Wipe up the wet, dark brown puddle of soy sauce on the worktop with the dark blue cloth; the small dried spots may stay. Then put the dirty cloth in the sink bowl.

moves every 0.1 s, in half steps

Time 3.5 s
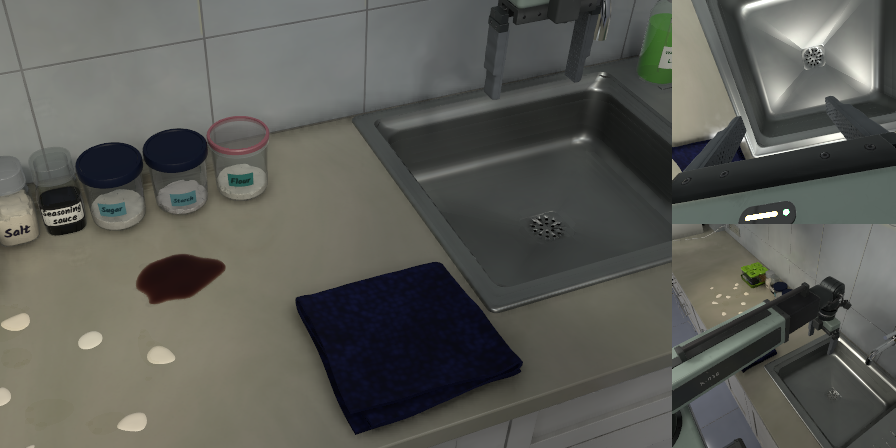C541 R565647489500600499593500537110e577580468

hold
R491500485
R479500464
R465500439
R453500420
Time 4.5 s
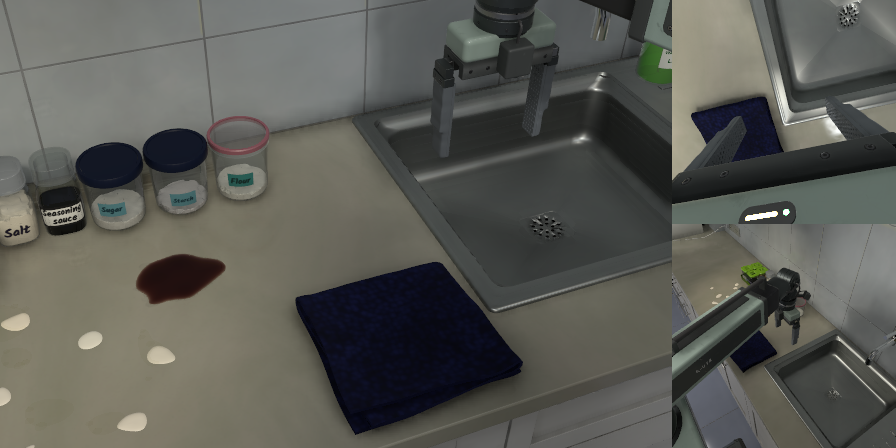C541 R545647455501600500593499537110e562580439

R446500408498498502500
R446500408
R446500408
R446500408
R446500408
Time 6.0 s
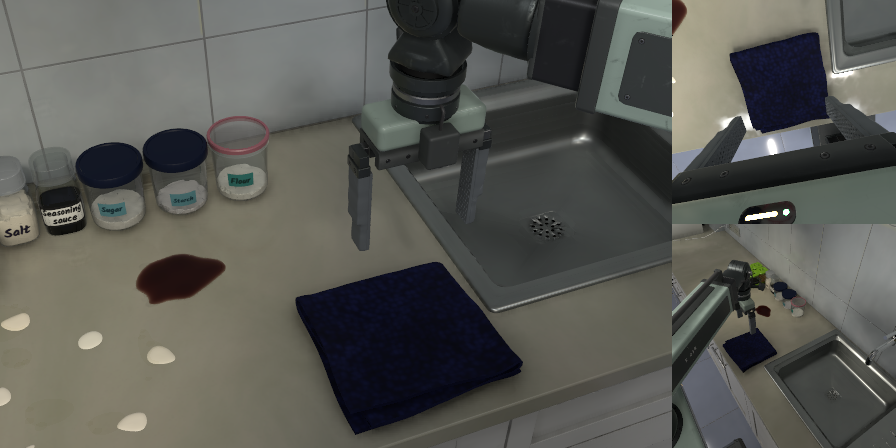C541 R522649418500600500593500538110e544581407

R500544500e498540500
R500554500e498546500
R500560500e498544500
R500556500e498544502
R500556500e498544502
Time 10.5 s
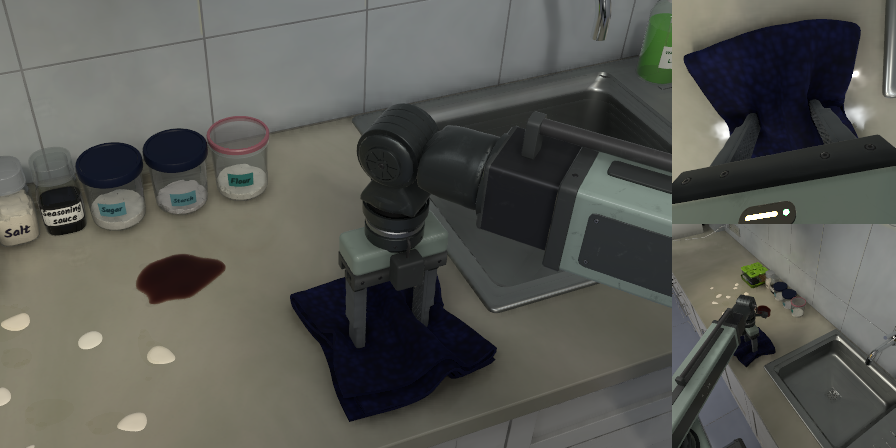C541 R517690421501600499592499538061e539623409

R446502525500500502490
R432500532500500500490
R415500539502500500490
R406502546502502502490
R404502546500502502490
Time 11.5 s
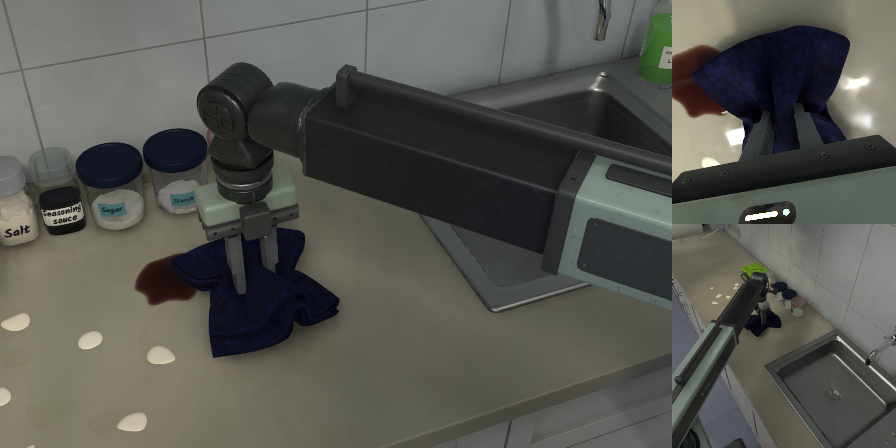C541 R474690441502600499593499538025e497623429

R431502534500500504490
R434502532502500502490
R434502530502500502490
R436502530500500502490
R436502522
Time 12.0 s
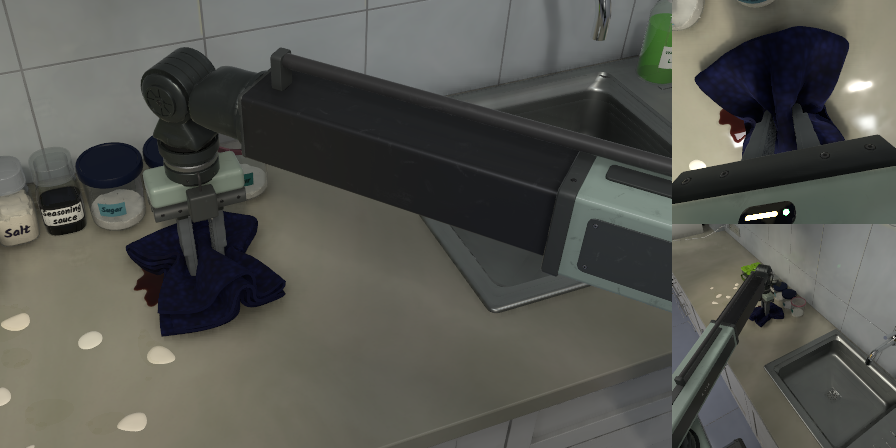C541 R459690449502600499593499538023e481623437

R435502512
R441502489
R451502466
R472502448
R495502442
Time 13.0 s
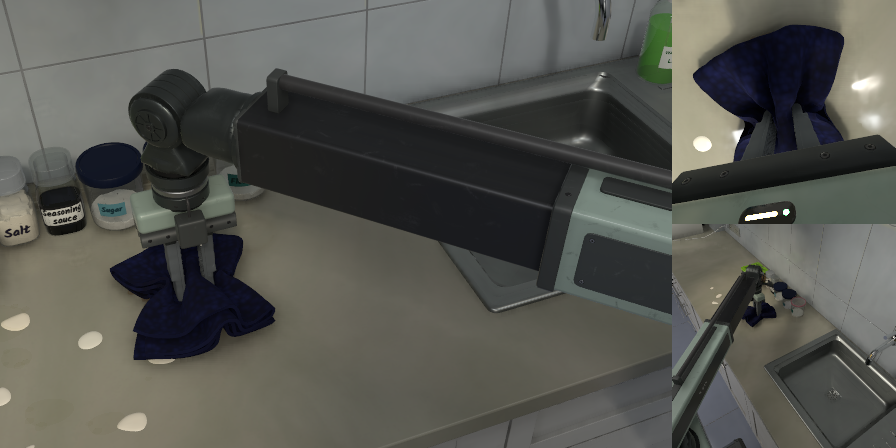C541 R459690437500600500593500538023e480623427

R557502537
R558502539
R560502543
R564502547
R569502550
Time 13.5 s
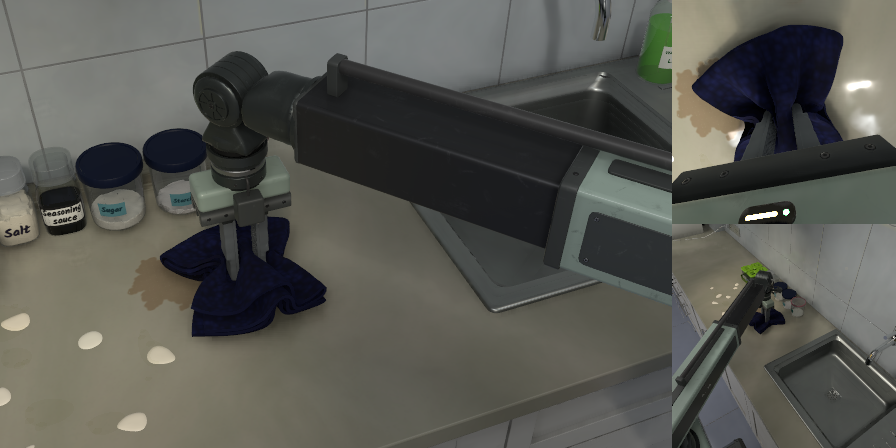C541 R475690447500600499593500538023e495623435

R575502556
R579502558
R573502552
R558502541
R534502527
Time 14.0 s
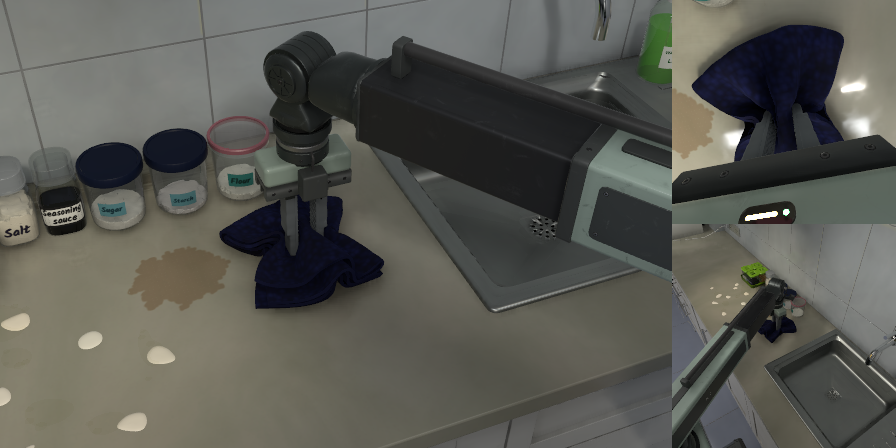C541 R492690458500600499593500538023e512623445

hold
R505502508
hold
R503500506
R502492504e504490500
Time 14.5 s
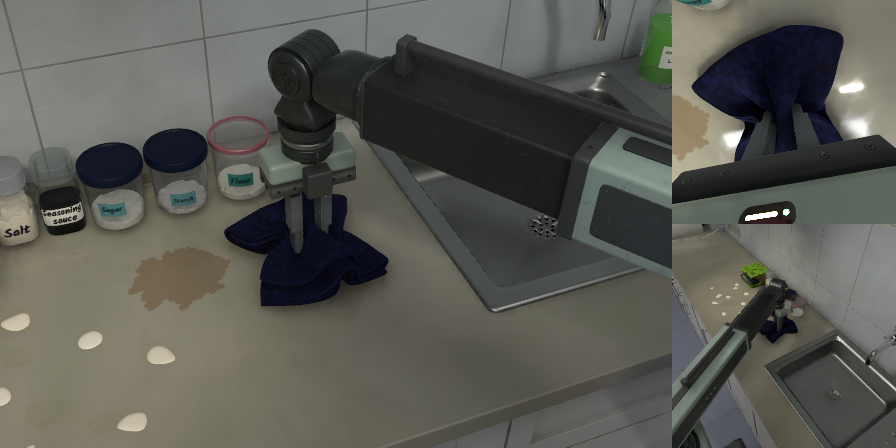C541 R493690459500600499593500538023e513623445

R502476504e504474500
R502458504e502462500
R500446502e502454500
R500442500e502454500
R500442500e502454498
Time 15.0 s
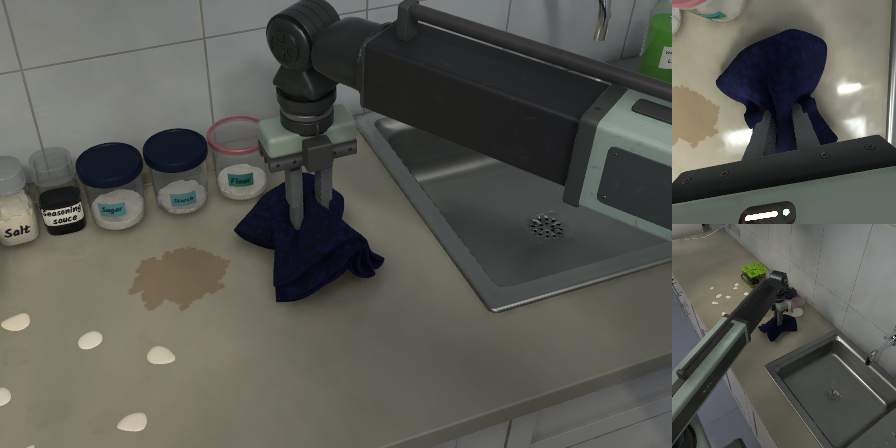C541 R493679460501600500593499538023e513613446

R500448500e502456498
R500462500e502464500
hold
hold
hold
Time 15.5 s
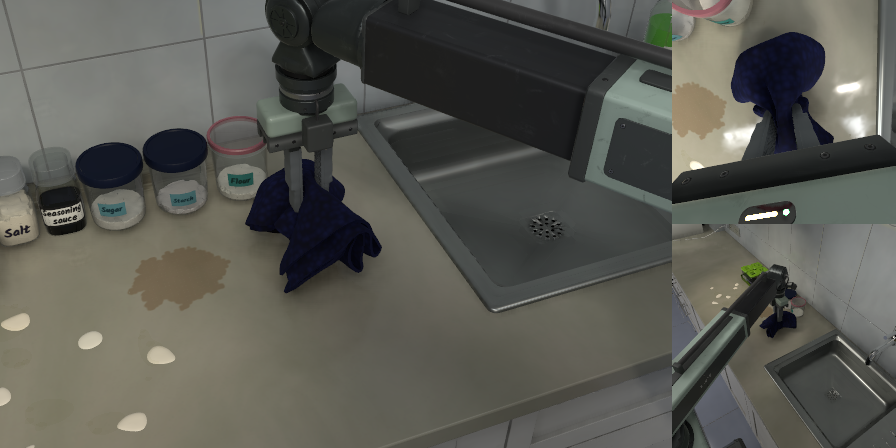C541 R493673460501600500593500538023e513606446

hold
hold
hold
hold
hold
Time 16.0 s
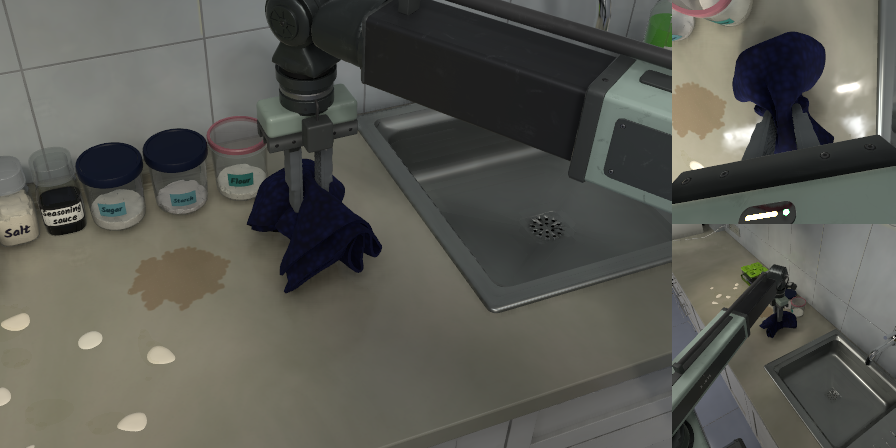C541 R493673460501600500593500538023e513606446

R525500510
R552500524
R579500535
R592500540
R600500544
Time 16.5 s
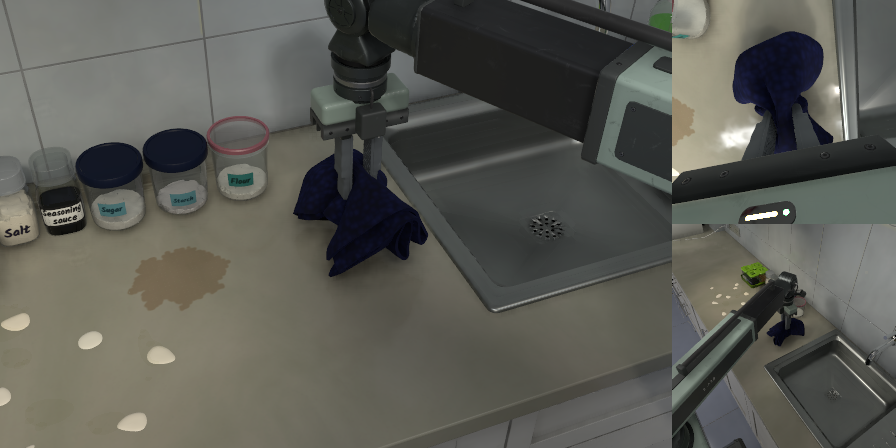C541 R511673467500600499593500538023e527606451

R600500544
R598500544
R600500546
R600500546
R600500544
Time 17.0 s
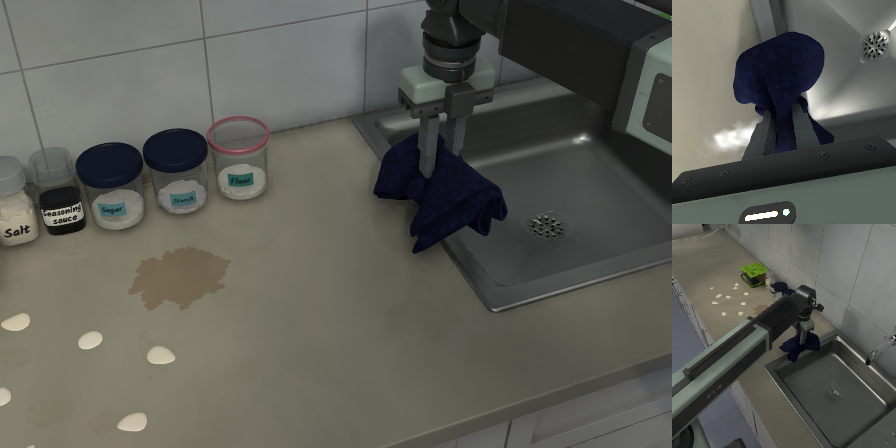C541 R538673479500600499593500538023e552606460

R600500544
R600500544
R600500546
R600500546
R600500546
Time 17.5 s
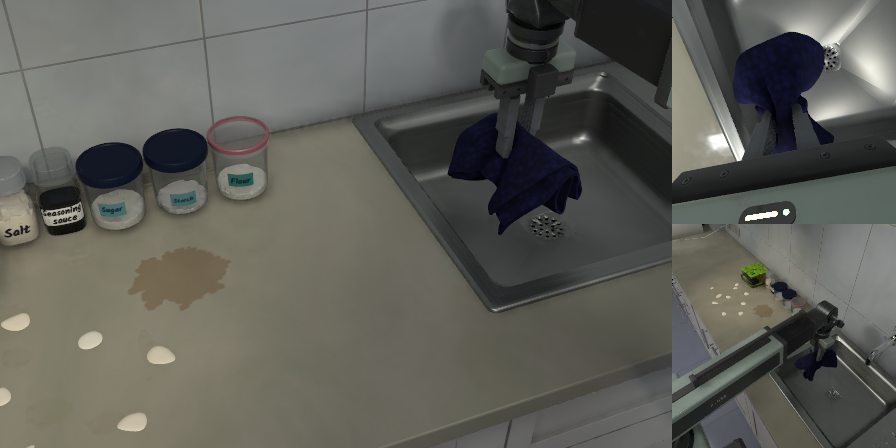C541 R565673491500600499593500538023e575606469

R596500542
R581500537
R565500529
R535500515
hold
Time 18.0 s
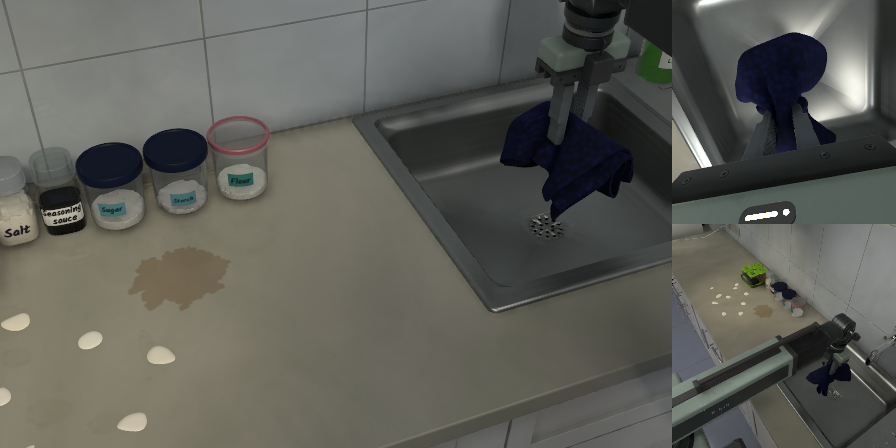C541 R582673498500600499593500538023e591606475

R500500500
hold
hold
hold
hold
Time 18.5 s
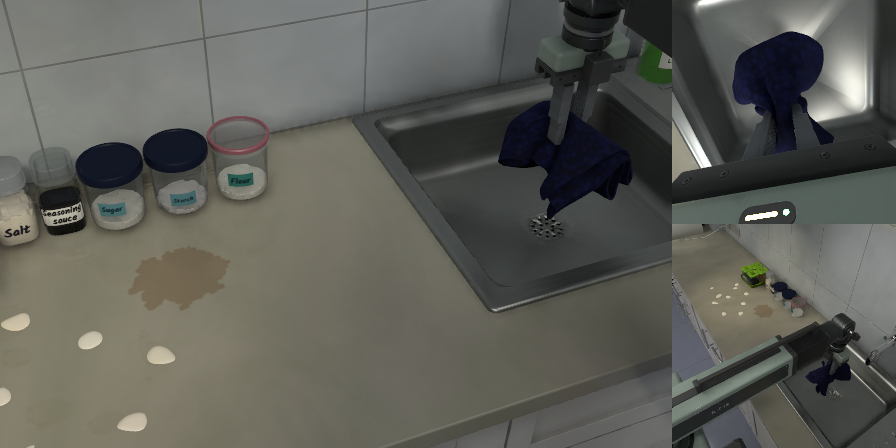C541 R582673498500600499593500538023e591606475

hold
R500506500e500506498
R500516500e500518498
R500528500e500530498
R500540500e500538498
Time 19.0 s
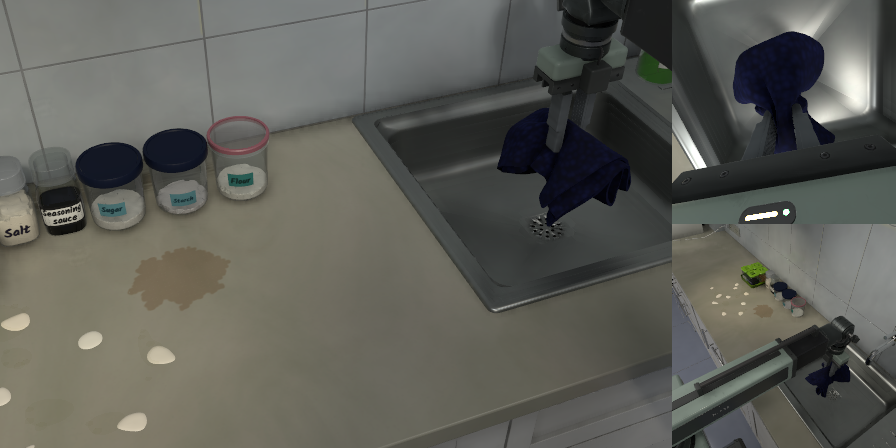C541 R582678498500600499593500538023e591609475

R500552500e500544498
R500558500e500546498
R500558500e500544498
R500556500e500544498
R500558500e500544498
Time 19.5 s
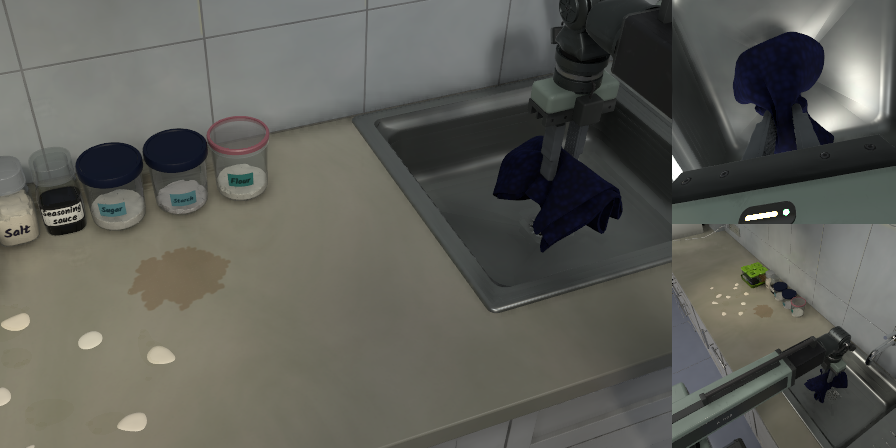C541 R582690498500600499593500538023e591622475

R500556500e500544498
R500556500e500544498
R500558500e500544498
R500556500e500544498
R500558500e500544498
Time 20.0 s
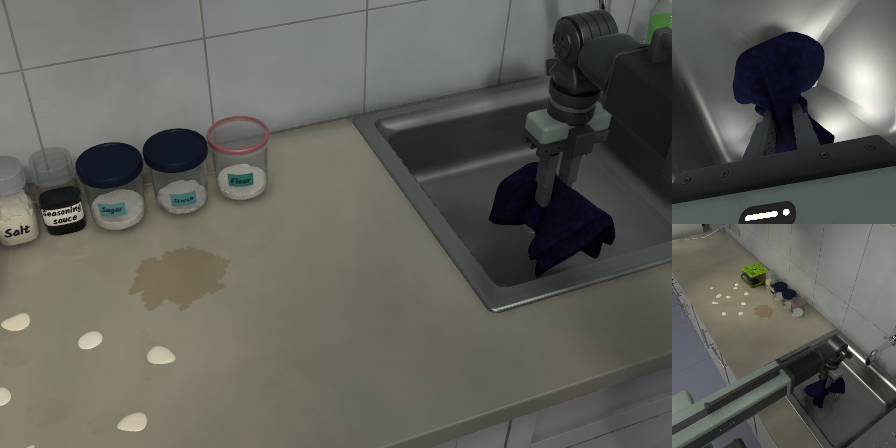C541 R582703498500600499593500538023e591634475

R500558500e500544498
R500556500e500544498
R500548500e502544498
R500536500e502538498
R500518500e500518498
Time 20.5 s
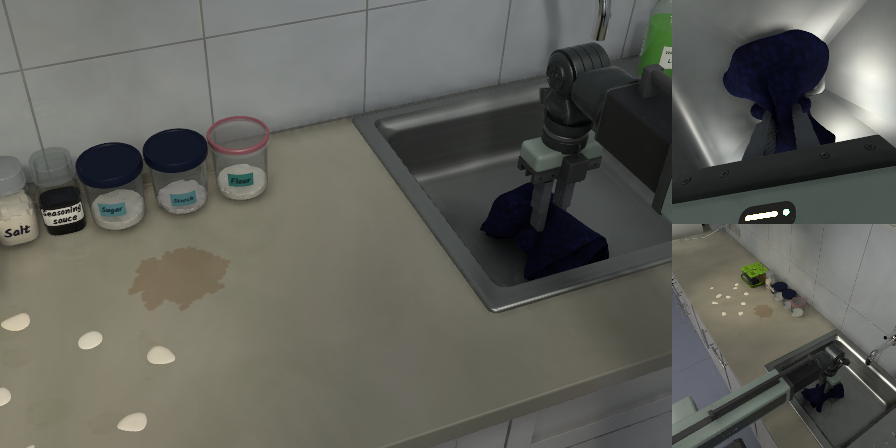C541 R582713498500600499593500538023e591646475

hold
hold
hold
R500500500500500500540
R500500500500500500540
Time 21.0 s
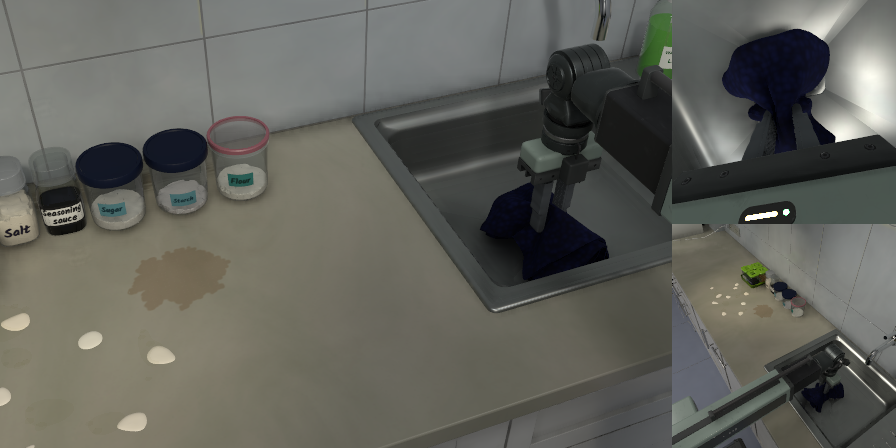C541 R582714498500600499593500538023e591647475

R500500500500500500540
R500500500500500500540
R500500500500500500540
R500500500500500500540
R500500500500500500513
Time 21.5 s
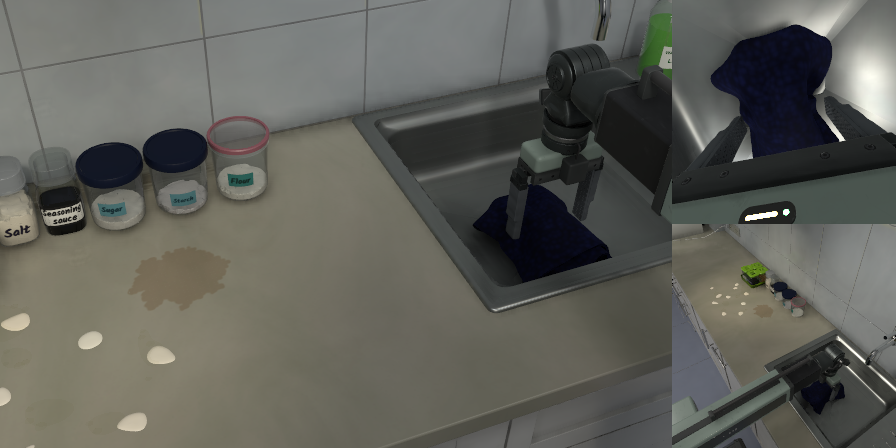C541 R582714498500600499593500538110e591647475

hold
hold
hold
R502498500
R502490500e502490498
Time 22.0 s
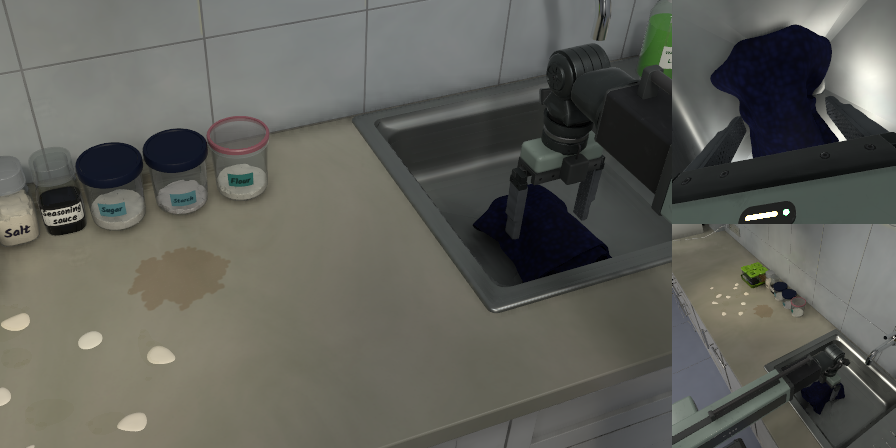C541 R582714498500600499593500538110e591647475

R500476500e500476498
R500460500e500464498
R500448500e500456498
R500440500e500454498
R500442500e500456498
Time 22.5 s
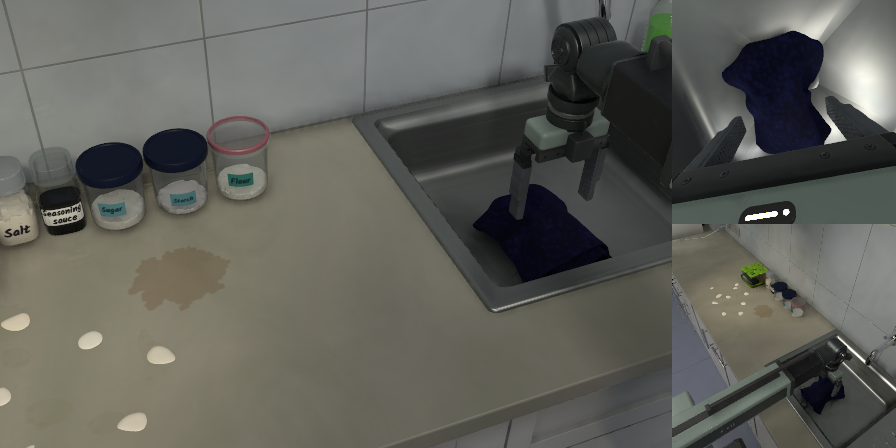C541 R582703498501600499593500538110e591637475

R500442500e500456498
R500442500e500456498
R500442500e500456498
R500442500e500456498
R500448500e500456498
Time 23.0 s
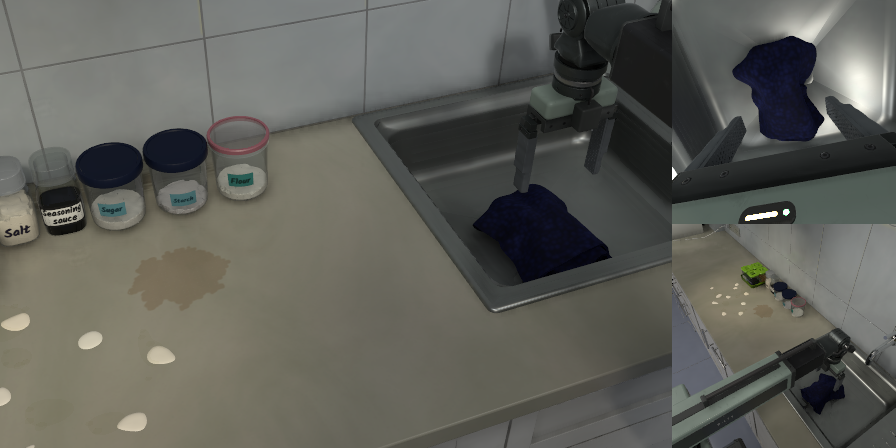C541 R582690498501600499593500538110e591624475

R500460500e500460498
R500478500e500478498
hold
hold
hold
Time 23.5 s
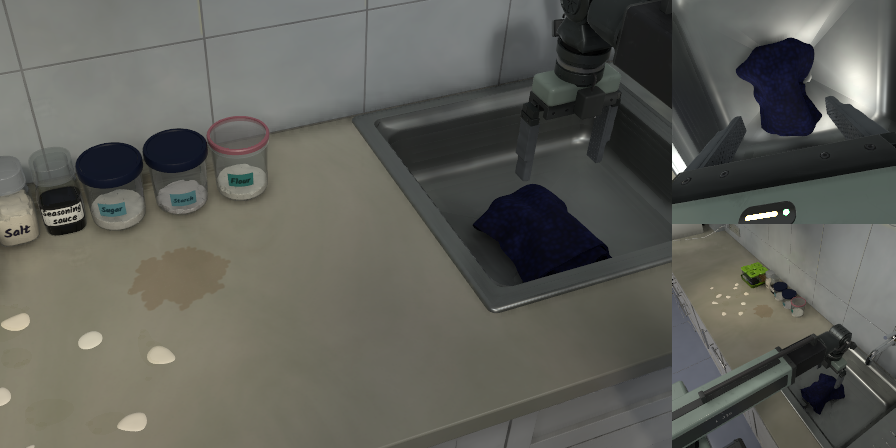C541 R582686498500600499593500538110e591619475

hold
hold
hold
hold
hold
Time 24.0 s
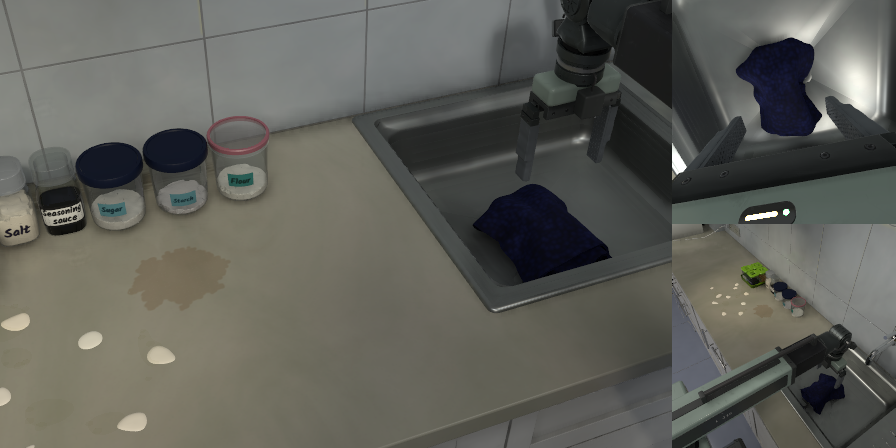C541 R582686498500600499593500538110e591619475

hold
hold
hold
hold
hold
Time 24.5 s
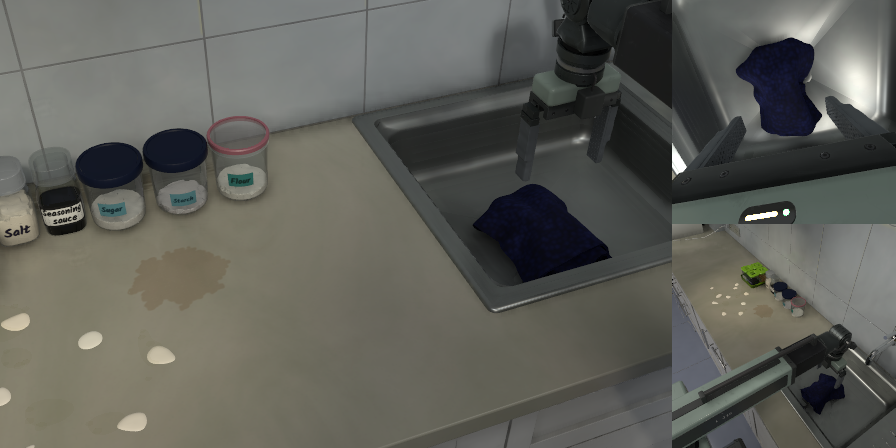C541 R582686498500600499593500538110e591619475

hold
hold
hold
hold
hold
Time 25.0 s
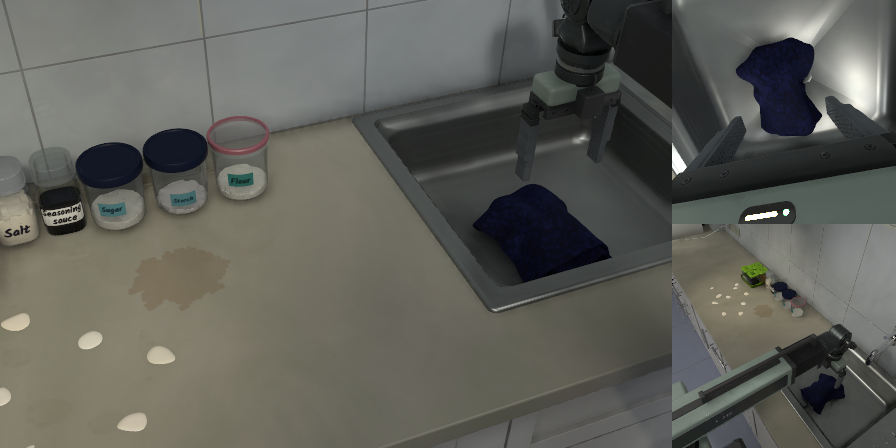C541 R582686498500600499593500538110e591619475

done
